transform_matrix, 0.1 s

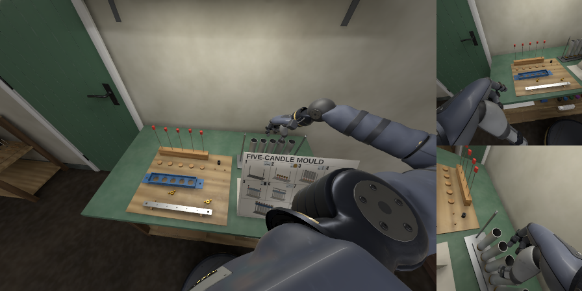R 359 -514 241, 1 1 -100, 100 -1 1, 25, tips 15 19 124, 15 74 126, 7 43 75, -10 40 66, -21 39 60. L 400 341 332, -25 -43 -87, -87 50 0, 72, tips 15 12 123, 16 -105 124, 6 -43 74, -10 -40 66, -22 -39 60. Base. Head -35 47. Camera 115 -45 690, 56 -39 -73, -57 -82 0
right matrix: 0.006 1.000 0.013 0.359 1.000 -0.006 0.012 -0.514 0.012 0.013 -1.000 0.241; gripper: 0.025; thumb: 0.015 0.019 0.124; index: 0.015 0.074 0.126; middle: 0.007 0.043 0.075; ring: -0.010 0.040 0.066; little: -0.021 0.039 0.060
left matrix: -0.432 -0.867 -0.247 0.400 -0.753 0.498 -0.431 0.341 0.496 0.000 -0.868 0.332; gripper: 0.072; thumb: 0.015 0.012 0.123; index: 0.016 -0.105 0.124; middle: 0.006 -0.043 0.074; ring: -0.010 -0.040 0.066; little: -0.022 -0.039 0.060
base: 0.000 0.000 0.000
head: -0.609 0.820

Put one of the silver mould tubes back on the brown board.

right matrix: -0.081 0.997 0.005 0.339 0.997 0.081 0.006 -0.565 0.006 0.006 -1.000 0.237; thumb: 0.015 0.018 0.124; index: 0.015 0.075 0.126; ring: -0.010 0.041 0.066
left matrix: -0.432 -0.867 -0.247 0.400 -0.753 0.498 -0.430 0.341 0.496 0.000 -0.868 0.333; index: 0.016 -0.106 0.124
